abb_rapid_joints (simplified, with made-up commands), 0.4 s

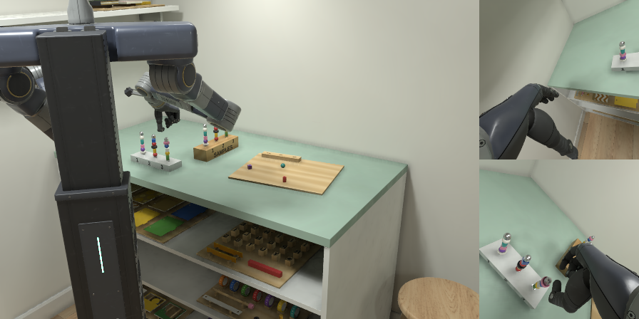R joints 36 55 -78 96 16 -96 76, 545 -179 153, 3 -2 -100, 86 -51 4, 11, tips 18 28 107, 18 66 107, 7 43 74, -10 40 66, -21 39 59. L joints -44 41 52 112 -24 -98 -24, 495 182 218, 0 0 -100, -100 0 0, 96, tips 15 12 123, 21 -106 124, 4 -106 125, -13 -107 122, -28 -104 102. Torso joints 633. Base. Camera -1185 -183 683, 92 -15 -36, -17 -99 -2
T_ROB_R: MoveAbsJ [35.8,55.1,-78.1,95.9,16.3,-95.8,76.4], v10, fine, tool0;
T_ROB_R: g_MoveTo 11.4;
T_ROB_R: Set_thumb [17.6,28.2,106.5];
T_ROB_R: Set_index [17.5,66.0,107.4];
T_ROB_R: Set_middle [6.6,43.2,73.8];
T_ROB_R: Set_ring [-9.8,40.2,66.0];
T_ROB_R: Set_little [-21.2,39.1,59.2];
T_ROB_L: MoveAbsJ [-43.6,40.8,52.2,112.4,-24.2,-98.2,-24.2], v10, fine, tool0;
T_ROB_L: g_MoveTo 96.0;
T_ROB_L: Set_thumb [15.0,12.0,123.1];
T_ROB_L: Set_index [21.1,-105.7,124.2];
T_ROB_L: Set_middle [4.0,-106.2,125.3];
T_ROB_L: Set_ring [-12.5,-106.9,121.5];
T_ROB_L: Set_little [-28.1,-104.4,102.2];
Set_torso [632.9];
Set_base [0.0,0.0,0.0];

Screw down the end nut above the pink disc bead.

T_ROB_R: MoveAbsJ [36.1,54.9,-78.3,96.1,16.2,-95.7,76.4], v10, fine, tool0;
T_ROB_R: g_MoveTo 12.0;
T_ROB_R: Set_thumb [17.6,27.1,107.5];
T_ROB_R: Set_index [17.5,67.0,109.3];
T_ROB_R: Set_middle [6.1,43.2,74.9];
T_ROB_R: Set_ring [-9.9,40.3,66.0];
T_ROB_R: Set_little [-21.0,39.0,59.2];
Set_base [-0.1,0.1,0.0];
